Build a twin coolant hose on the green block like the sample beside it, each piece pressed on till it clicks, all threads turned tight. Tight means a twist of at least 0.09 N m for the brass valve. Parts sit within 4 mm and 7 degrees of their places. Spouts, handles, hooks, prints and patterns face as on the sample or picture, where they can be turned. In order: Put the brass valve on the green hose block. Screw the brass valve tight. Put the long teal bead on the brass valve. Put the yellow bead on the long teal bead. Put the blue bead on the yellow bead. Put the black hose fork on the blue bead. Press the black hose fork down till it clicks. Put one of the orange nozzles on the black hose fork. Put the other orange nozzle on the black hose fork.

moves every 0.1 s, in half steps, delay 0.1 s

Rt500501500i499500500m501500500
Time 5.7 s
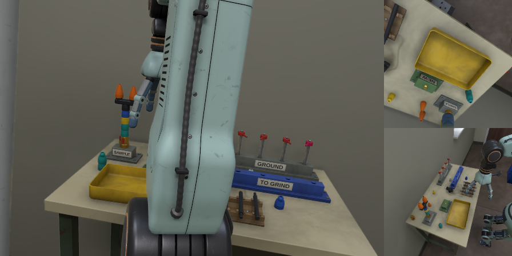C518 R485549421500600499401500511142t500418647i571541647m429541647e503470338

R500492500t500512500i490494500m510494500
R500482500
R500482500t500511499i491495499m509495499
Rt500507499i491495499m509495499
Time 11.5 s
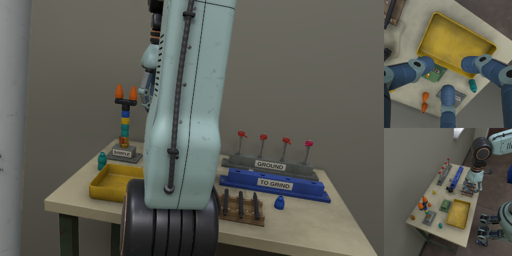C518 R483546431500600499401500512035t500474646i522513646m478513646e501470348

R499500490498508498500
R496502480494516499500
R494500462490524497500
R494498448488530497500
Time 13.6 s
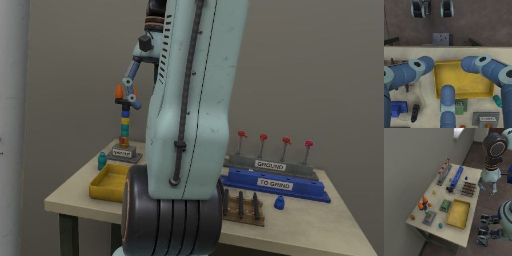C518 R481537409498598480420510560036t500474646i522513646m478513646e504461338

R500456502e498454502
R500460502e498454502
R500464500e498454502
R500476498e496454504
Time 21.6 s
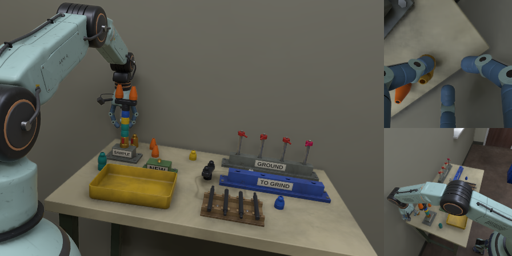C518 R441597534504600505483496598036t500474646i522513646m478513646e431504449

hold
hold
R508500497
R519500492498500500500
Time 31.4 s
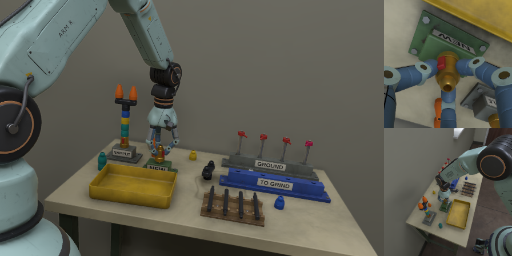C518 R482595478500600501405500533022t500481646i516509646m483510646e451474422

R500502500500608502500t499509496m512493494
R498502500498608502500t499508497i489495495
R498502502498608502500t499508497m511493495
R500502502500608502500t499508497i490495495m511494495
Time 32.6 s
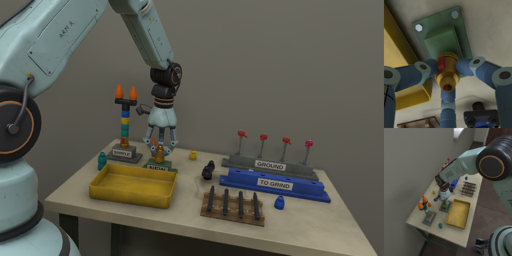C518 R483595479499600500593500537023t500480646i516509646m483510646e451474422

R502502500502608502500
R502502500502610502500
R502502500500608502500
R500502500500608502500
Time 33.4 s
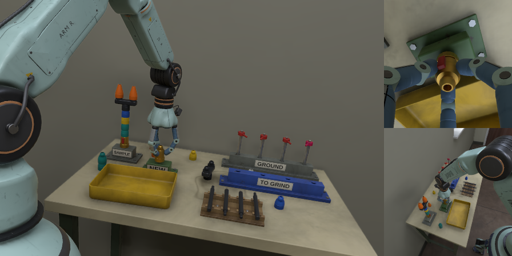C518 R483595479500600500532500405023t500480646i516509646m483510646e452474422

R500502500500590500500t500502499i497499499m503498499
R500502500500568500500t500499500i501501500m499500500
R500502500500522500500t500497500i503502500m497501500
R502502500500476500500t500495500i504503500m496502500
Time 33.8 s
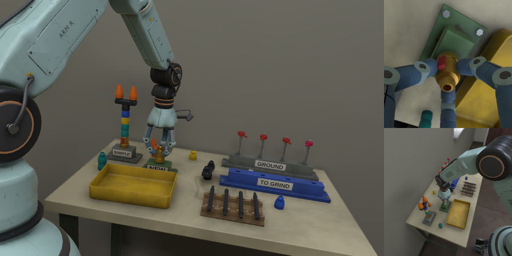C518 R483595478499600500474500403025t500479646i518510646m482511646e452474422

R500502500500432498500t500490500i509505500m492505500
R500500500500404498500t500493500i507504500
R500500500500392498500
R500500500500388500500
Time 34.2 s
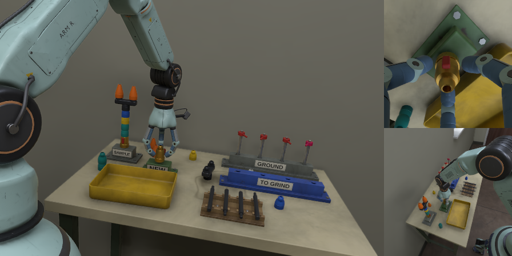C518 R483596478500600500528500404042t500470646i525514646m475515646e452474422

R500500500500390500500
R500500500500392498500
R500500500500388498500
R498500500500388500500
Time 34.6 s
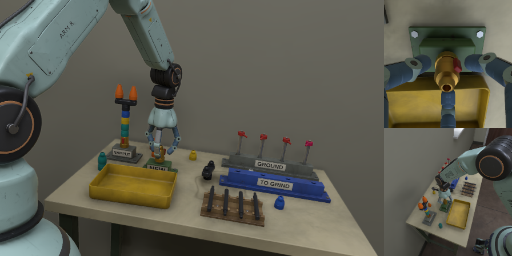C518 R483596478500600500590500457044t500470646i526515646m474515646e452474422

R500500500500390500500
R500502500500390498500
R500502500500390498500
R500500502500390500500
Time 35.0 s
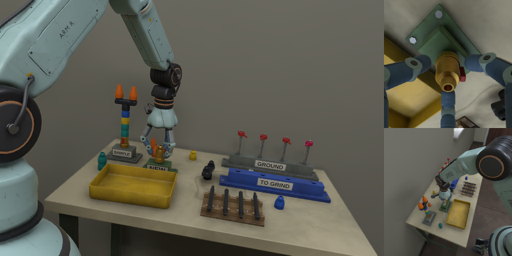C518 R483596478500600500593500537044t500470646i526515646m474516646e452474422

R500500502500390500500
R500500500500390498500
R500500498500390498500
R500500500500388498500
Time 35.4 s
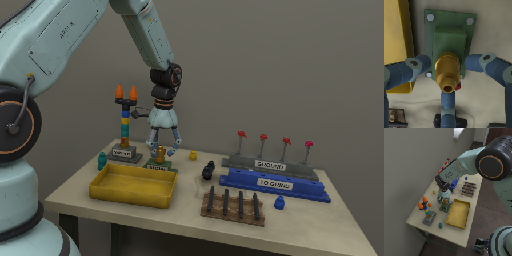C518 R483596479500600500534500594044t500470646i526515646m474516646e452474422

R500500500500390500500
R500500500500390500500
R500500500500388498500
R500500500500390498500t500504500i496498500m503498500
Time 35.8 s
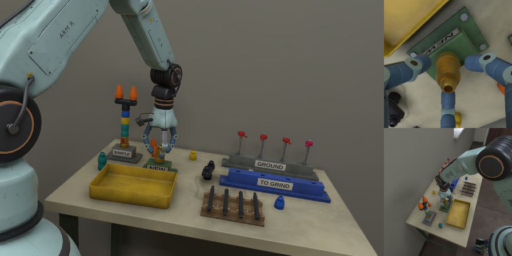C518 R483596479499600501453499588044t500470646i526515646m474516646e452474422

R500500500500392498500
R500500500500392498500t500504500
R500500500500408498500t500504500i496498500m503498500
R500500500500428500500t500504500i496498500m503498500
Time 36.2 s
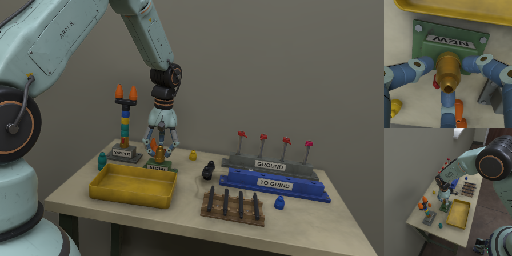C518 R483596479500600500404500529037t500474646i522513646m476514646e452474422

R500500500500460500500t500504500i496498500m503498500
R500500500500486500500t500504500i496498500m503498500
Rt500504500i496498500m503498500
Rt500504500i496498500m503498500
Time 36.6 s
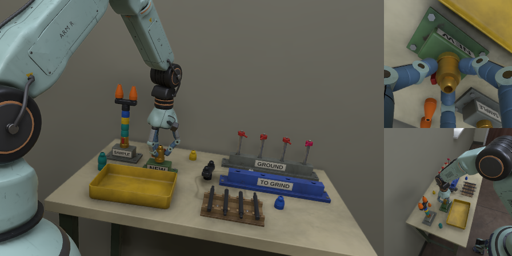C518 R483596479499600500400499503028t500479646i518511646m480512646e452474422

R500500500500506500500t500499500i501500500m503498500
R500500500500528500500i501500500m503498501
R498500500500554500500t500503499i496498498m502499499
R500500500500580500500t500507498i491495497m505497497
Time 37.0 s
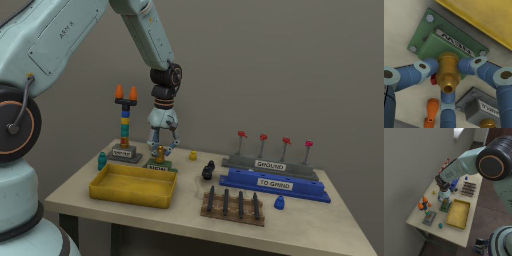C518 R483596479500600500402500518026t500479647i519510647m482511647e452474422

R500502500500598502500t500509497i490494496m507496496
R500500500500606502500i490494496m508495496
R500500502500608502500t500508497i489494495m509494496
R500500502500608502500t500509496m510493495
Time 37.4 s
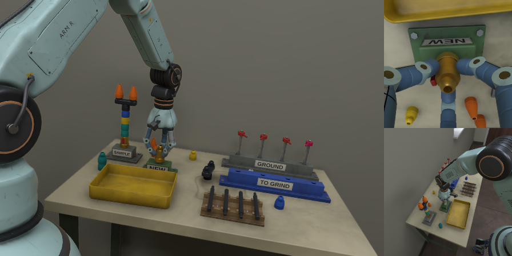C518 R482596478500600500438499579023t500481646i517509647m483511646e452474422

R500500500500610502500i488494494
R500500500500608500500
R500500500500610500500
R502500500500610502500
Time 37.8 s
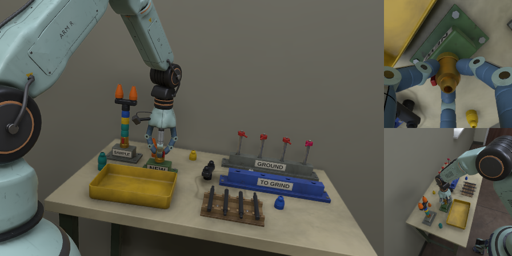C518 R482596479500600500515500599023t500481646i516509646m483510646e451474422

R502500500500610502500
R500500500500610502500
R500500500500610502500
R502500500500608502500
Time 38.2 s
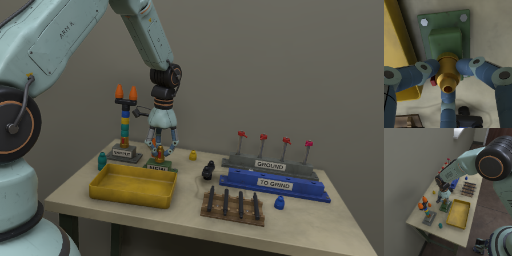C518 R482596479499600500583500556023t500481646i516509646m483510646e452475423

R500500500500610500500
R500500498500610500500m509494496
R500500498500608502500
R500500500500610502500
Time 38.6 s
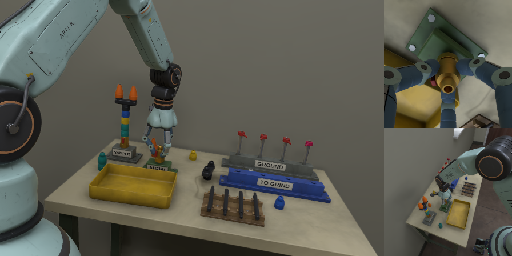C518 R483596479500600500597500478023t500481646i517509646m483510646e452474423

R500500500500608502500
R500500498500608500500
R500500498500608500500
R500500500500608502500
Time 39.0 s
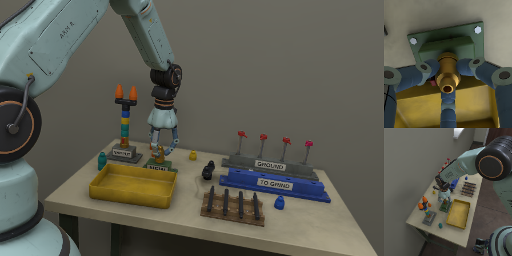C518 R483596479500600500551500414023t500481646i517509646m483510646e452474423

R500500500500606502500t500507497i491496496m507496497
R498500500500592500500t500502499i497499499m502499499
R498500500500568500500t500499500i501500500m499500500
R500500500500522500500t500497500i503501500m497501500
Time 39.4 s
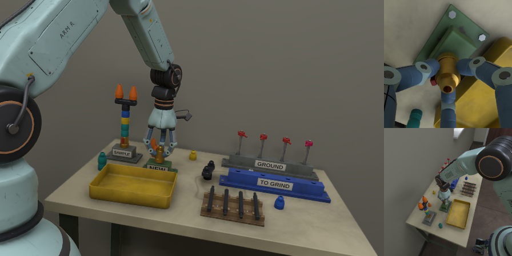C518 R483596479500600500481500402024t500480646i517510647m483511646e452475423

R500500500500476500500t500495500i504502500m495502500
R500500500500432500500t500490500i509506500m491505500
R500500500500404500500t500492500i507505500m494504500
R500500500500394498500
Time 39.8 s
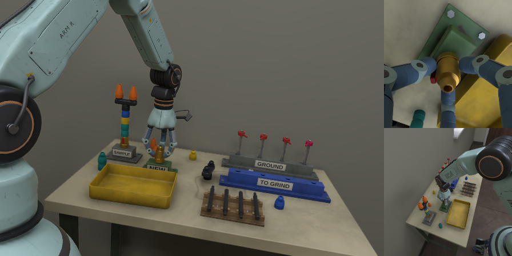C518 R483596479499600500509500400038t500473647i523513647m476514646e452475423

R500500500500388498500t500499500
R500500500500388500500
R500500500500388500500
R500500500500388498500
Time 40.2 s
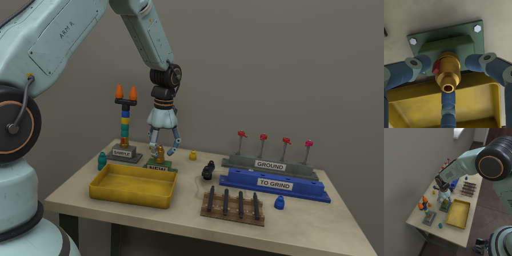C518 R483596479499600500580501439044t500470646i526515647m474515646e452475423

R500500500500390498500
R500500500500390500500
R500500500500388500500
R500500500500388498500
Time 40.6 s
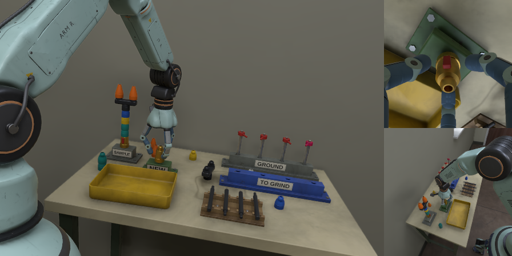C518 R483596479500600500598500518044t500470646i526515647m474515646e452475423

R500500500500390498500
R500500500500390500500
R500500500500388500500
R500500500500390498500
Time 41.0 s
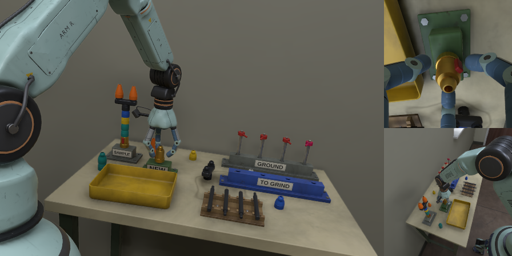C518 R482596479499600500553500585044t500470646i526515647m474515646e452475423

R500500500500390498500
R500500500500388498500
R500500500500388500500
R500500500500390500500
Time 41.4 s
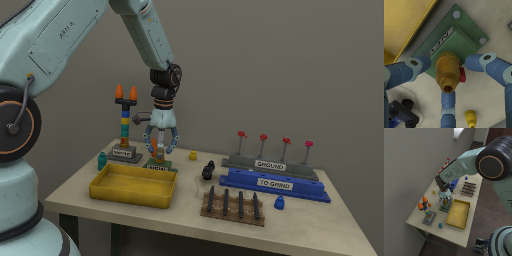C518 R482596479500600500472500596044t500470646i526515647m474515646e452474422

R500500500500390498500
R500500500500388498500
R500500500500390498500
R500500500500390498500
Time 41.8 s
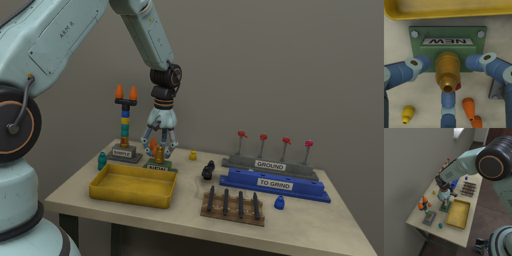C518 R482596479499600500410499544044t500470646i526515647m474515646e452475423

R500500500500390498500
R500500500500390498500
R500500500500394500500t500505500i496497500m503498500
R500500500500406500500
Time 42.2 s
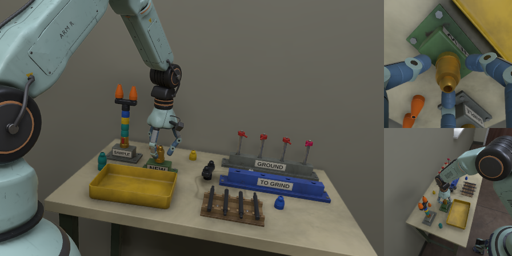C518 R482596479500600500407500464044t500470646i526515647m474515646e452475423

R500500500500428500500t500505500i496497500m503498500
R500500500500460500500t500505500i495498500m503498500
Rt500505500i495498500m503498500
Rt500505500i495498500m503498500
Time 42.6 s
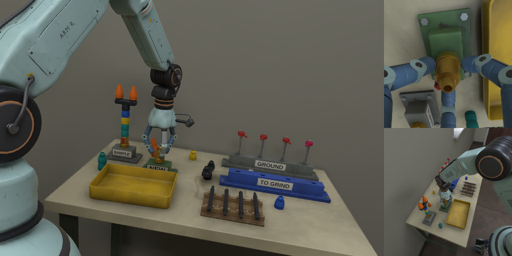C518 R483596479499600500431499427033t500477647i521512647m478513646e452475423

Rt500505500i495497500m503498500
Rt500501500i495497500m503498501
Rt500499500i500499500m503498501
R500500500500518500500m504497500
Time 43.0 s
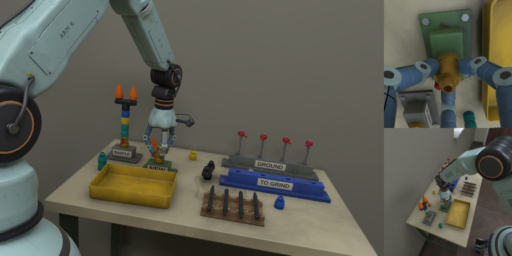C518 R483596479499600500431500428026t500480647i517510648m481511647e452475423

R500500500500546500500t500502499i497498498m501499499
R500502500500574500500t500506498i492496497m505497497
R500502500500594500500t500508497i489494496m508495496
R500500500500604502500t500508497i489494495m509494496
